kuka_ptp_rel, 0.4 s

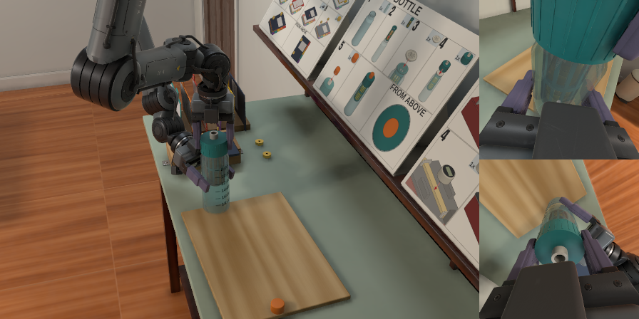R joints -24 14 -51 106 46 -76 115, 157 -71 211, 0 0 -100, -94 33 0, 67. L joints -9 5 -53 40 -9 39 -13, 162 -79 105, 44 -84 -31, -89 -46 0, 73. Torso joints 788. Base. Camera -95 -1202 920, 22 81 -55, 96 -27 0

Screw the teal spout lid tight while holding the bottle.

R: PTP_REL {A1 0.30, A2 -0.34, A3 -0.29, A4 -0.35, A5 1.54, A6 -0.08, A7 1.99}
R: GRIP(55.8)
L: PTP_REL {A1 0.07, A2 -0.08, A3 0.00, A4 -0.15, A5 -0.02, A6 0.06, A7 -0.01}
L: GRIP(56.0)
